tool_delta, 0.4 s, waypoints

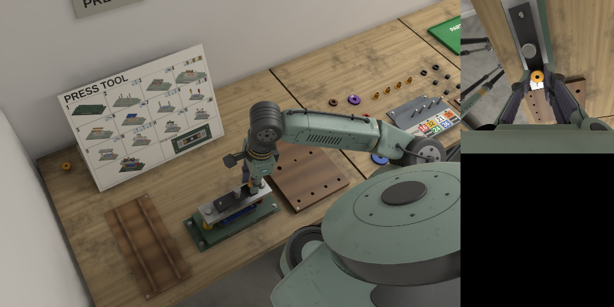R 117 925 556, -1 100 0, -29 0 96, 23. Base. Camera 1931, 5 82 57, 100 -6 0

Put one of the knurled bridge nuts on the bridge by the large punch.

R500500500500499499515 B499500500
